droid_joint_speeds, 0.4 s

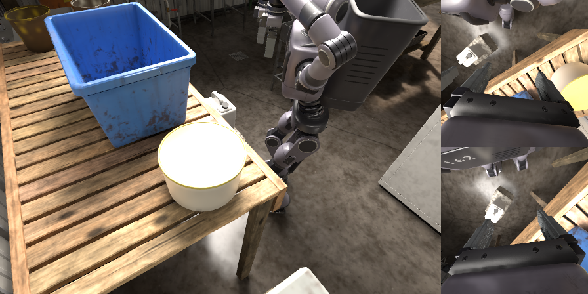R joints 138 1 -86 82 -42 98 -93, 275 48 272, 0 0 -100, 0 100 0, 94. L joints 8 137 43 109 -25 107 -134, 225 257 322, 0 0 -100, 0 100 0, 94. Torso joints 383. Camera 206 1216 774, 14 -67 -73, -97 -23 2

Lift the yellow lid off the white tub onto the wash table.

[0.00, 0.00, 0.00, 0.00, 0.00, 0.00, 0.00, 0.00, 0.11, -0.10, -0.07, 0.07, -0.05, -0.03, 0.12, 0.09, 0.000]
